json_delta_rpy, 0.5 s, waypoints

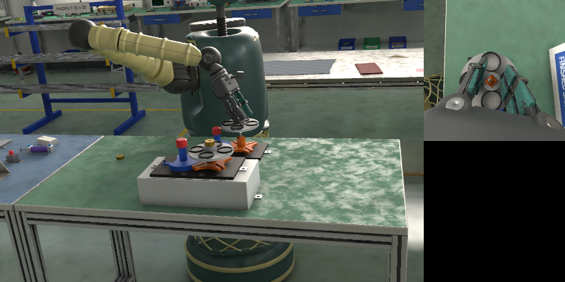R 595 -20 146, 31 39 -87, 77 -63 -1, 37. Base. Camera 2404 -278 721, -94 7 -34, 11 99 -9

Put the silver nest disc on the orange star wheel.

{"arm": {"position": {"x": -0.5, "y": -0.8, "z": -35.6}, "rotation": {"roll": -0.4, "pitch": -0.3, "yaw": -0.9}, "grip": 0.24}, "base": {"forward": 0.2, "left": 0.0, "turn_left": 0.0}}
